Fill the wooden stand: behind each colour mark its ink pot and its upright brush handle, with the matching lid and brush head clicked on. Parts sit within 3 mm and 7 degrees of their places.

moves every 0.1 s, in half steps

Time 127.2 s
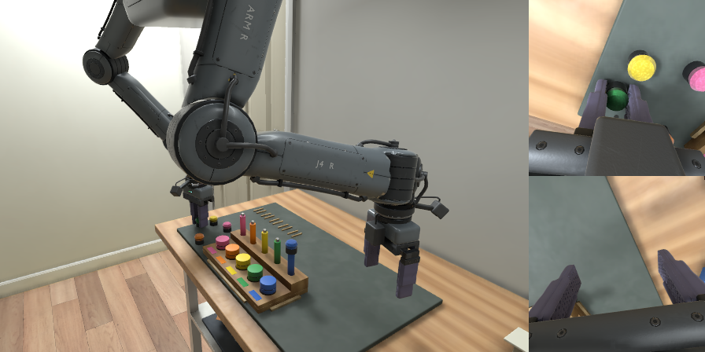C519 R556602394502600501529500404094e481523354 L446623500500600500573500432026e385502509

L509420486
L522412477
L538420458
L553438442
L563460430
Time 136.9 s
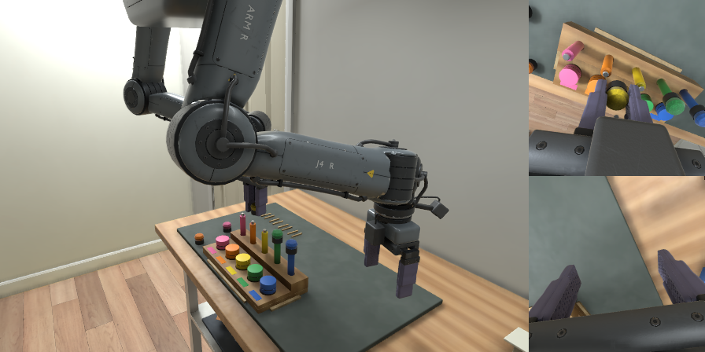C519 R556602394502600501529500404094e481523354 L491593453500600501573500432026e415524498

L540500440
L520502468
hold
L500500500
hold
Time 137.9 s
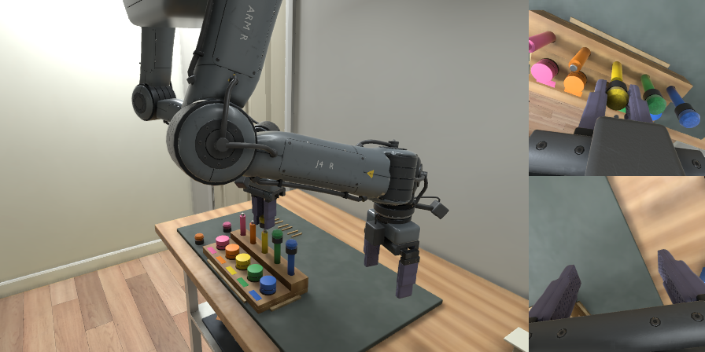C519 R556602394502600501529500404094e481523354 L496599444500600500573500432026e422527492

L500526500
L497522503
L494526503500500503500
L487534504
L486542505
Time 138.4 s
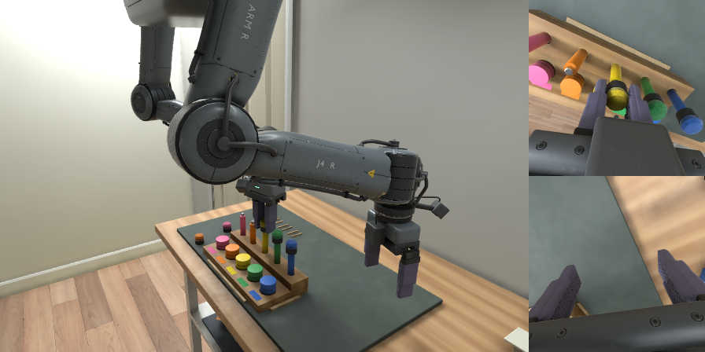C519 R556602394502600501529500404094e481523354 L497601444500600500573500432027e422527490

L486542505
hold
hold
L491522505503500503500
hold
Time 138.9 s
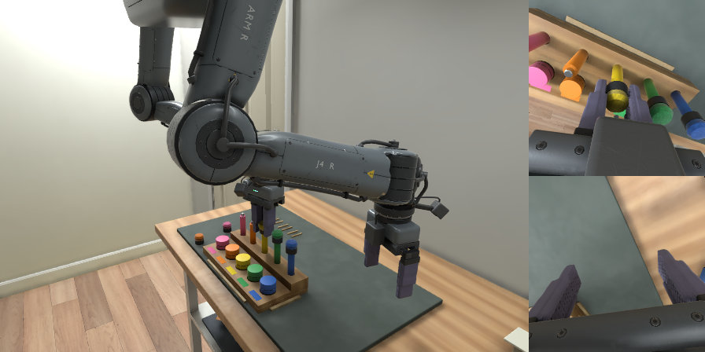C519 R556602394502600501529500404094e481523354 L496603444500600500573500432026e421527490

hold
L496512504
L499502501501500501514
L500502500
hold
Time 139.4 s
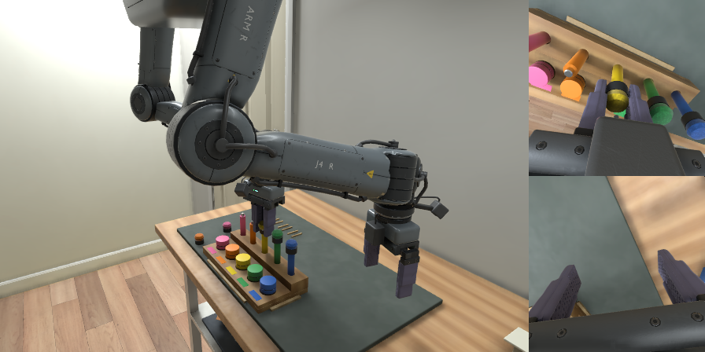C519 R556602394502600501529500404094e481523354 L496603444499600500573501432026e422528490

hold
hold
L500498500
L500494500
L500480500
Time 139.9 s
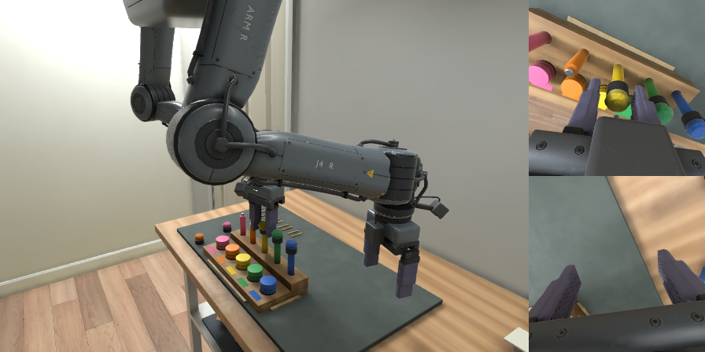C519 R556602394502600501529500404094e481523354 L496602444499600500573501432040e422527490

L501462499
L500456500499500499500
L501462501
L500478500
hold
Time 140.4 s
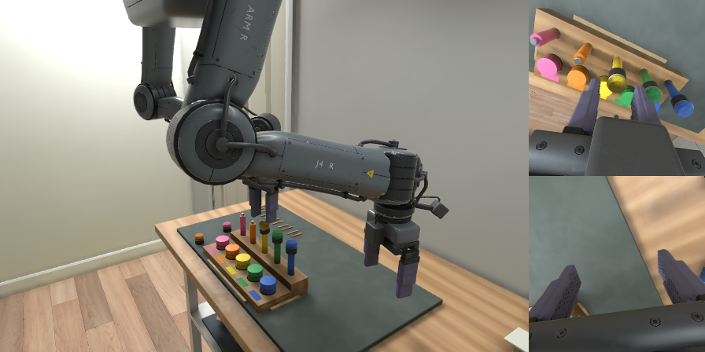C519 R556602394502600501529500404094e481523354 L496593444500600500573500432040e422527494

hold
L500500500500500500460
L500500500
hold
hold
hold
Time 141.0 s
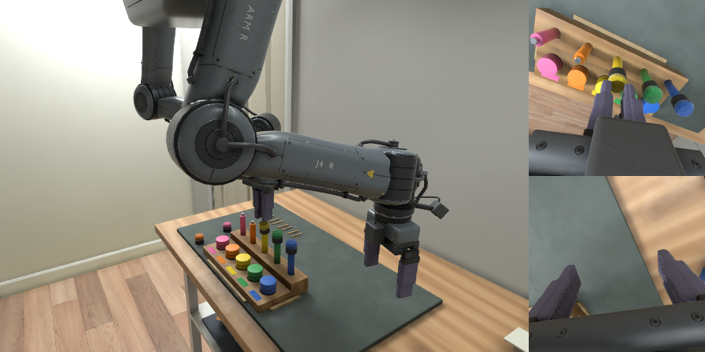C519 R556602394502600501529500404094e481523354 L496593444500600500573500432014e422527494

hold
hold
hold
L500502500
L501508501
L503516500
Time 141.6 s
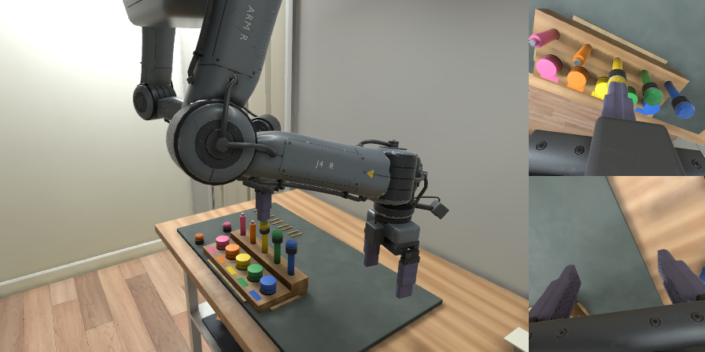C519 R556602394502600501529500404094e481523354 L496594444500600500573500432000e422527494

L501518501
L501518504
L501520507
L498526510
L498530510
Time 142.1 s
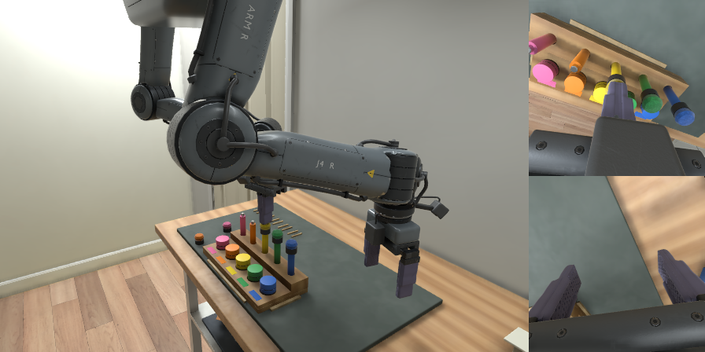C519 R556602394502600501529500404094e481523354 L498596445500600499573499432000e422527492

L497534511
L492536510
hold
hold
L492514500
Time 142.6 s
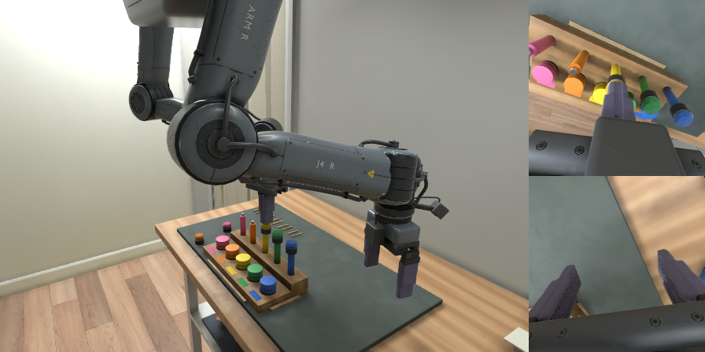C519 R556602394502600501529500404094e481523354 L498596446500600498573499432000e421527490

L488492495
L479478503503504500500
L465474518501506499540
L441500537501508499540
L421530547500512500540
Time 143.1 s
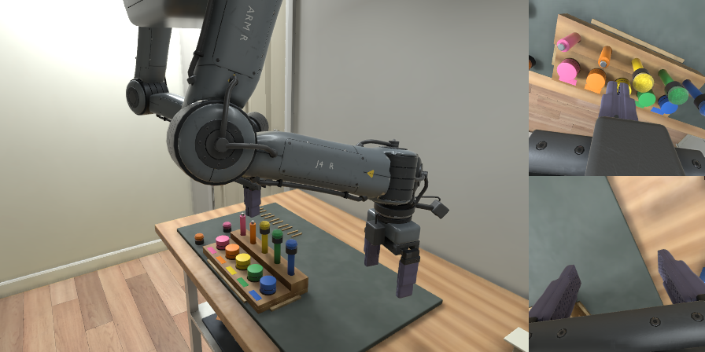C519 R556602394502600501529500404094e481523354 L487594451500600500569500428009e416524499

L412544552500514500539e410458519
L411544553500514500500e415454520
L414544554500514500500e424452520
L414544554500514500500e434452519
L414544554500514500500e445452523
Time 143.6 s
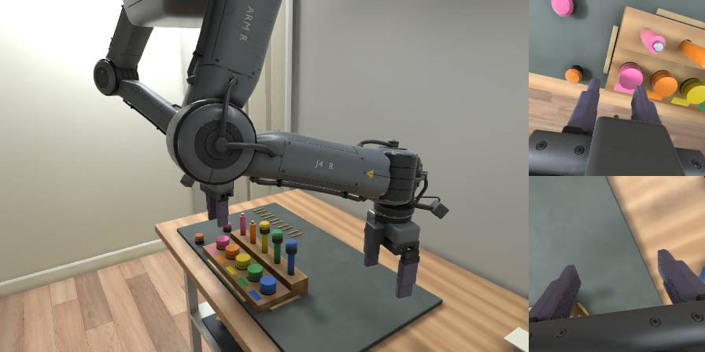C519 R556602394502600501529500404094e481523354 L463606466500600500559500419041e393512504

L417544551500512500500e459456529
L433544542500510500500
L453540529500508500500
L478524514
L493508504
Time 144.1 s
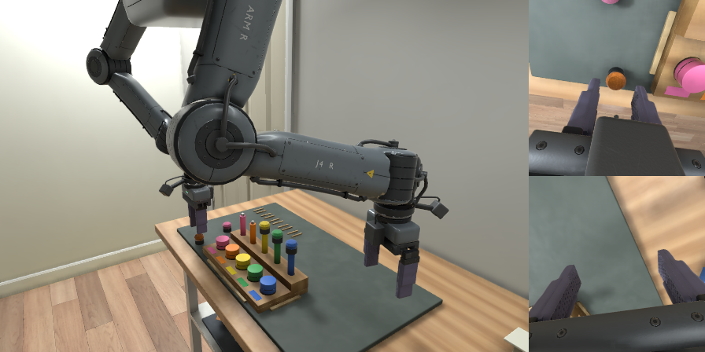C519 R556602394502600501529500404094e481523354 L449615474500600500553500415041e387505509

hold
hold
L500524500
L500546500
L501546499
L500538500
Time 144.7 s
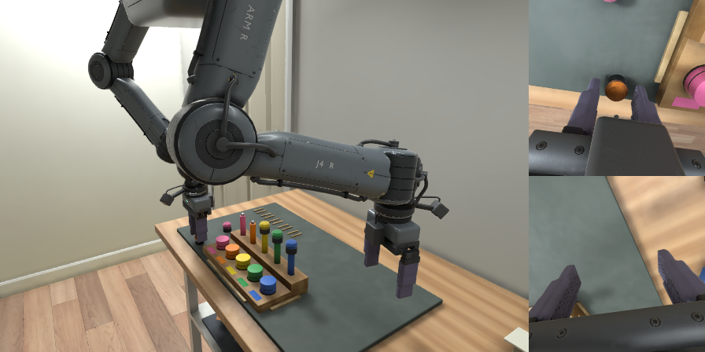C519 R556602394502600501529500404094e481523354 L449622474500600500553500415041e390508507

L500522500
L501506501
hold
L500500500500500500460
hold
hold
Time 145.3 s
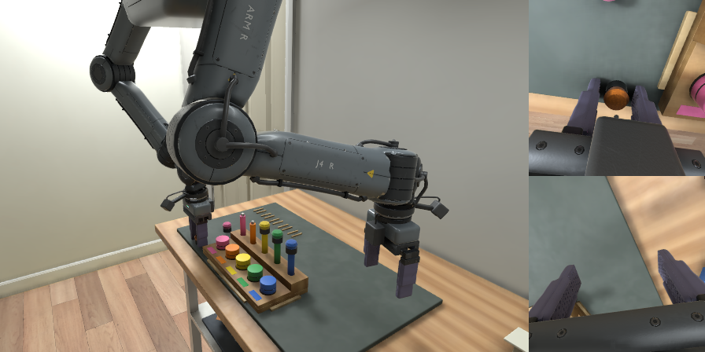C519 R556602394502600501529500404094e481523354 L449626474500600500553500415041e391509506

hold
hold
hold
L500496500
L506472497
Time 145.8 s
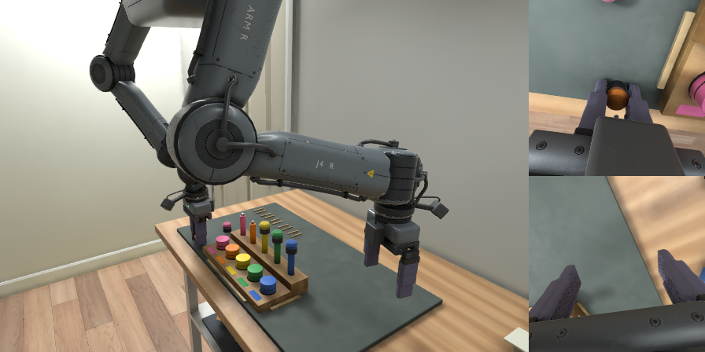C519 R556602394502600501529500404094e481523354 L449625474500600500553500415026e391509506

L514448495
L532434488
L551428479
L567434470
L575444467
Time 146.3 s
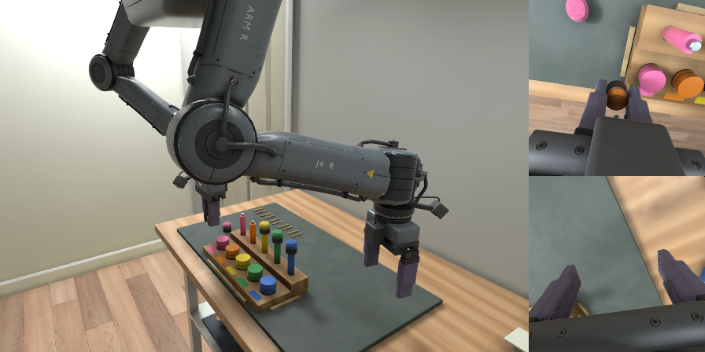C519 R556602394502600501529500404094e481523354 L460608470500600500553500415026e390509506

L580450466
L581454465
L581454465
L580456466
L567470472
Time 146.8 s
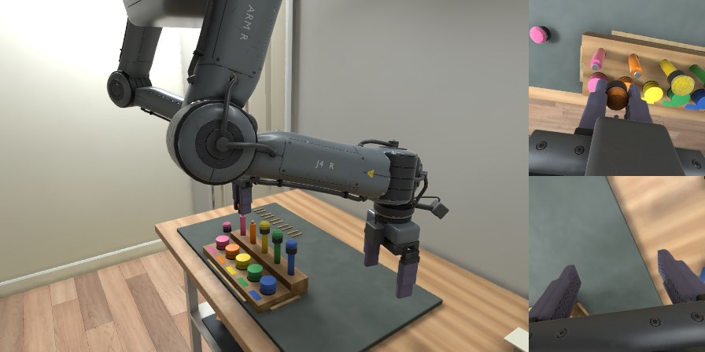C519 R556602394502600501529500404094e481523354 L484594459500600500553500415026e404519500

L549484477
L526492487
hold
hold
hold
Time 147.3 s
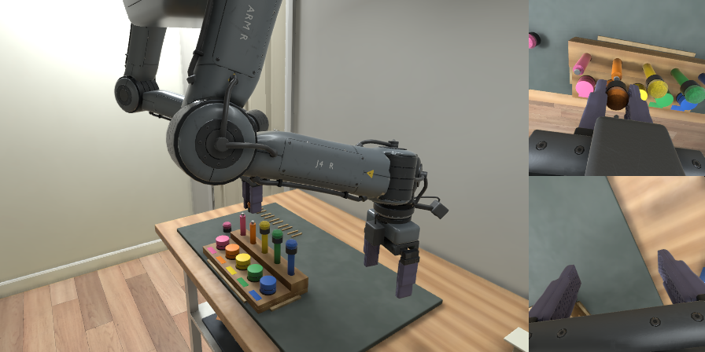C519 R556602394502600501529500404094e481523354 L489593457500600500553500415026e409522497

L499522499
L496542498
L497538500
L499526501
L499522501499500501500
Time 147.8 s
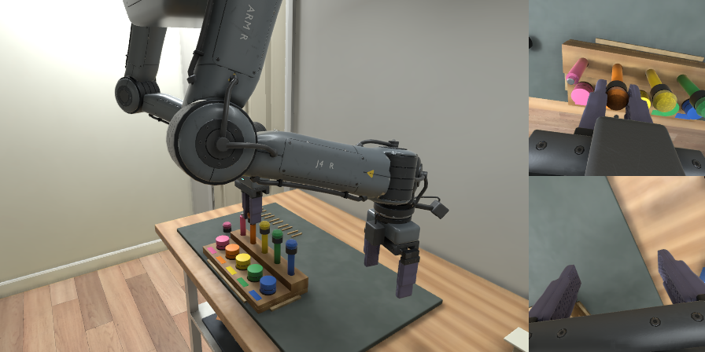C519 R556602394502600501529500404094e481523354 L489600457500600500553500415026e410523496

L494524500
L490528501
L487532504503500503500
L489528502
hold
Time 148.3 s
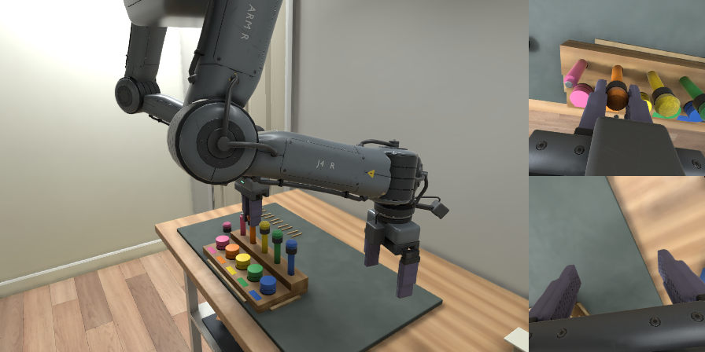C519 R556602394502600501529500404094e481523354 L488602457500600500553500415026e410523495

hold
hold
L496514501
L499504499500500503514
L499502499
hold
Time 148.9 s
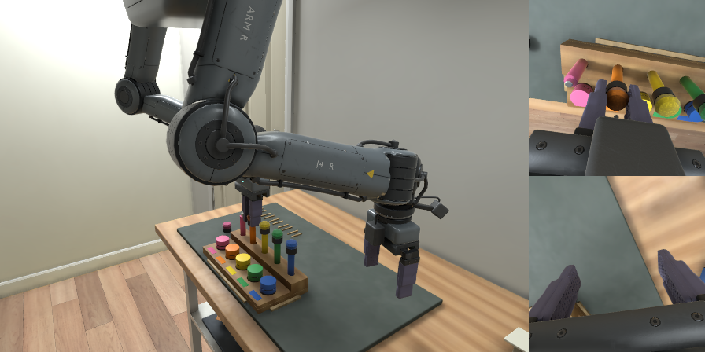C519 R556602394502600501529500404094e481523354 L488602457499600500553501415026e410523495

hold
hold
hold
hold
L501498501
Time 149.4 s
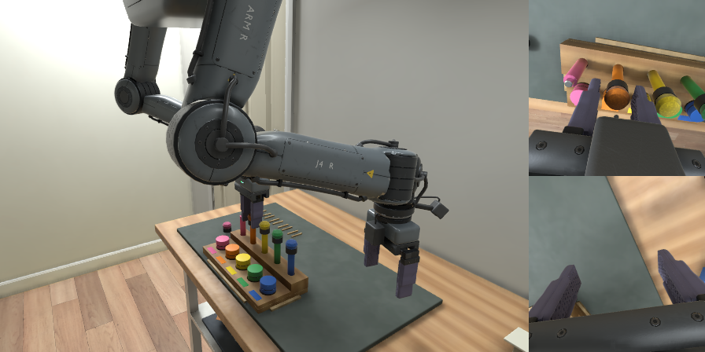C519 R556602394502600501529500404094e481523354 L488602456498600500553501415040e410523494

L501494501
L500472500
L497446503
L489430518
L478432536
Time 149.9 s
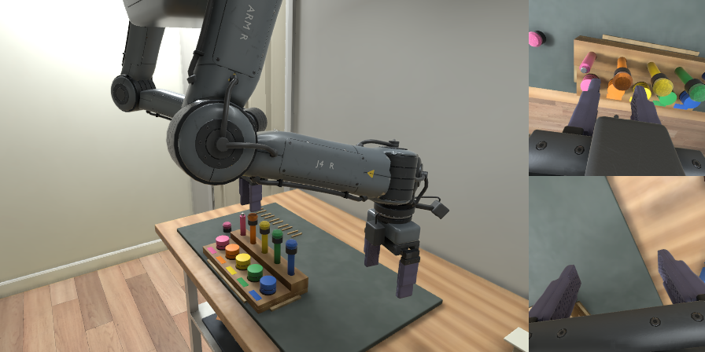C519 R556602394502600501529500404094e481523354 L488592458499600500553500415040e407522496

L464458559
L453486577500500500500
L449500584
L450502585501500499500
L452506587
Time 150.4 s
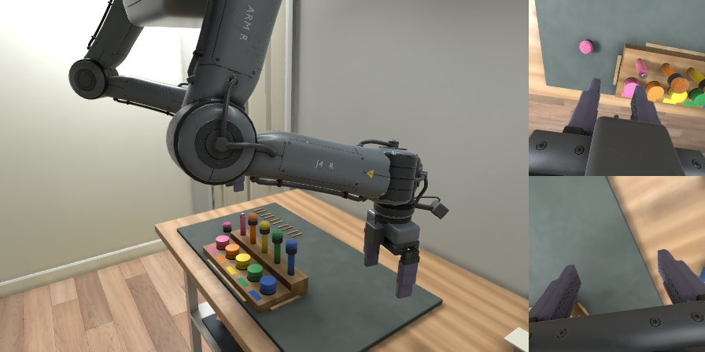C519 R556602394502600501529500404094e481523354 L474586481499600499553500415040e388511484

L453518583501500499500
L462550559e507492413
L477582534
L490596522
L495596510
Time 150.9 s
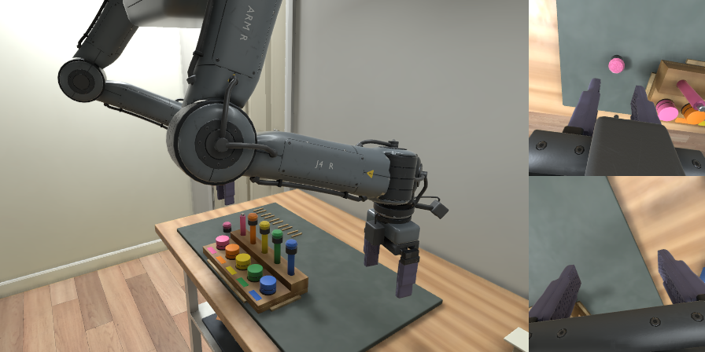C519 R556602394502600501529500404094e481523354 L467605493500600500553500415040e389511466

L499582501
L500560500
L500532500
hold
hold
hold
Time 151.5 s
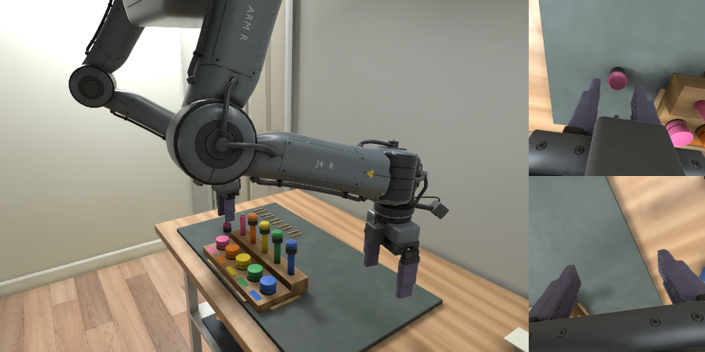C519 R556602394502600501529500404094e481523354 L467616493500600500553500415040e393514469

L500522500
L503546500
L503548500
L501538499
L499522499
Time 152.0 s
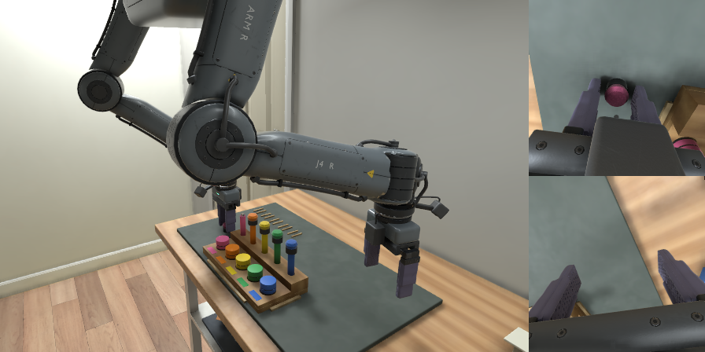C519 R556602394502600501529500404094e481523354 L467624493500600500553500415040e397517471

hold
L500500500
L500500500500500500460
hold
hold
hold
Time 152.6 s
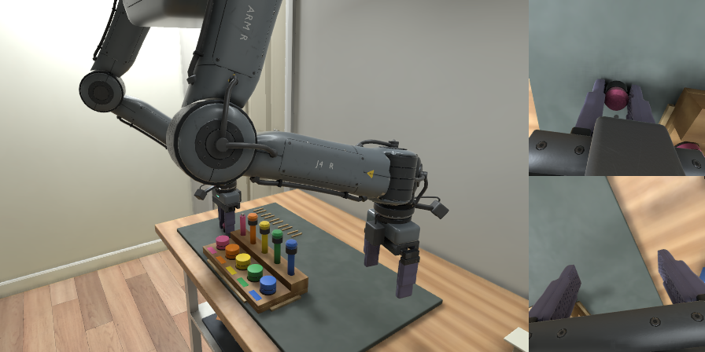C519 R556602394502600501529500404094e481523354 L467626493500600500553500415030e398518471

hold
hold
L500496500
L503472497
L505446493
L511428479
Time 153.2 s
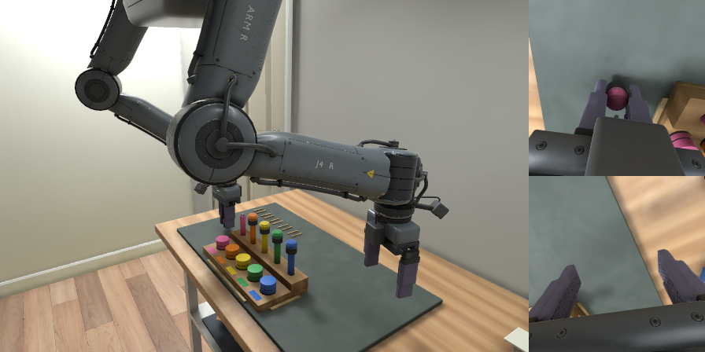C519 R556602394502600501529500404094e481523354 L468622492500600500553500415026e395516470

L520418466
L528422453
L536430444
L542436436
L540444434
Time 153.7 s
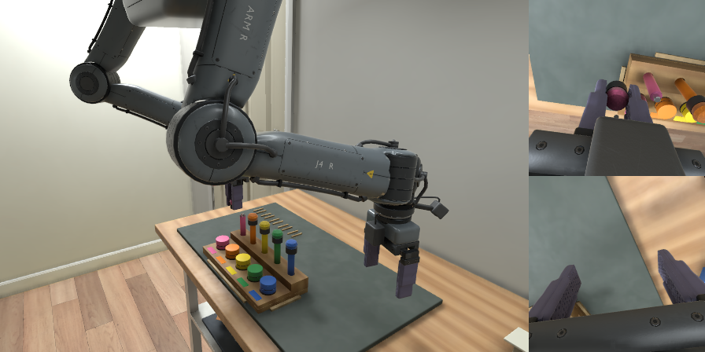C519 R556602394502600501529500404094e481523354 L476599478500600500553500415026e391514481

L531460442
L525474453
L514488474
hold
hold
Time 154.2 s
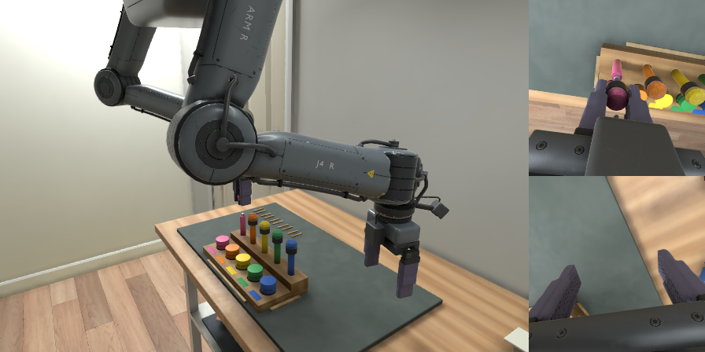C519 R556602394502600501529500404094e481523354 L482593469500600500553500415026e398518493

hold
L499522499
L497540497499500501500
L497538497
L499526499
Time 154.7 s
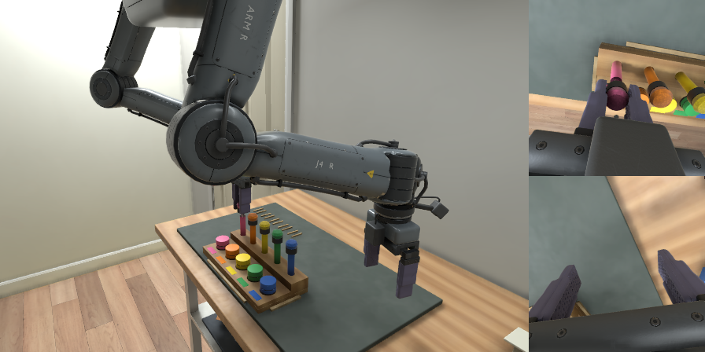C519 R556602394502600501529500404094e481523354 L481599468499600499553500415026e398518487

L499520501
L496524501
L492532500500500503500
L489538499
L490536501
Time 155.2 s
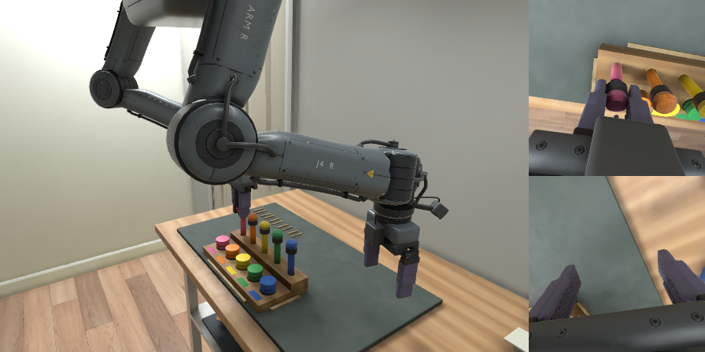C519 R556602394502600501529500404094e481523354 L481602468499600500553500415027e398518486

hold
hold
L497512500
L499502499500500503514
hold
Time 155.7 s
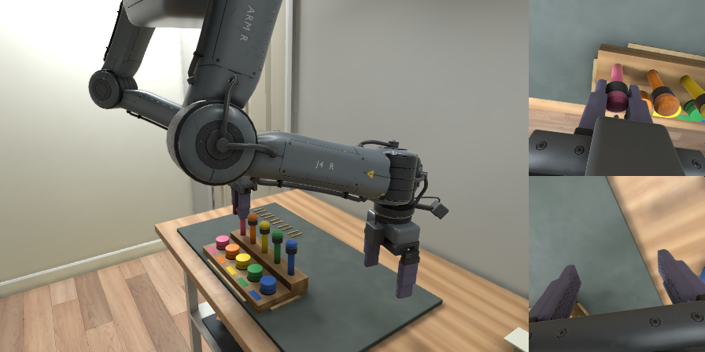C519 R556602394502600501529500404094e481523354 L481602468499600499553500415026e398519486

L500502500
hold
hold
hold
L500496500
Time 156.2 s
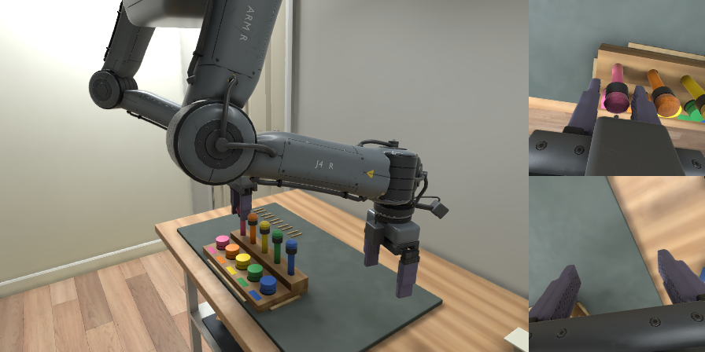C519 R556602394502600501529500404094e481523354 L480602468498600499553500415040e398519486

L500478500
L501462501500500497500
L501456501502500496500
L500462500
L501478501
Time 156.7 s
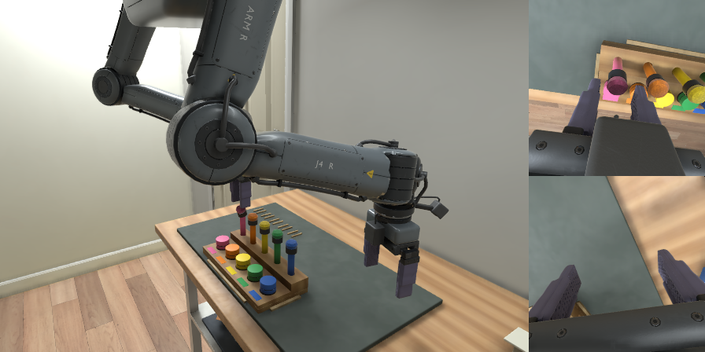C519 R556602394502600501529500404094e481523354 L481593468500600500553500415040e397517493

hold
hold
L500500500500500500460
hold
hold
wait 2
